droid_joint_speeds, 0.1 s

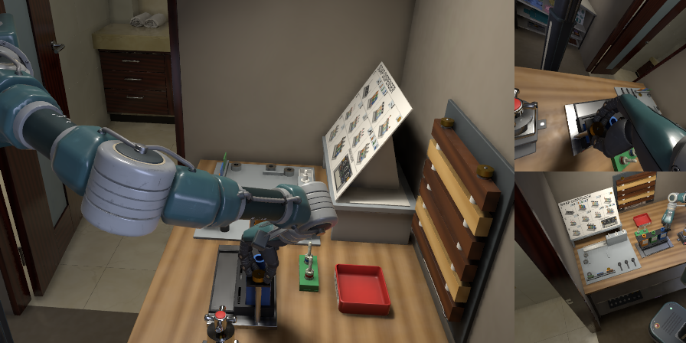R joints 73 67 -96 76 126 -77 -110, 454 -354 141, 0 0 -100, -30 95 0, 21, tips 12 28 124, 24 65 125, 7 64 125, -10 40 63, -21 39 56. Torso joints 858. Base. Camera 125 -987 750, 40 79 -47, 90 -44 2

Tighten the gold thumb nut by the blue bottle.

[0.26, 0.01, -0.37, 0.02, 0.17, 0.12, -0.05, 0.75, -0.001, -0.020, 0.001, 0.001, 0.011, 0.001, -0.001, 0.012, 0.002, 0.000, 0.000, 0.000, 0.000, 0.000, 0.000, -0.004, 0.000, 0.000, 0.00]
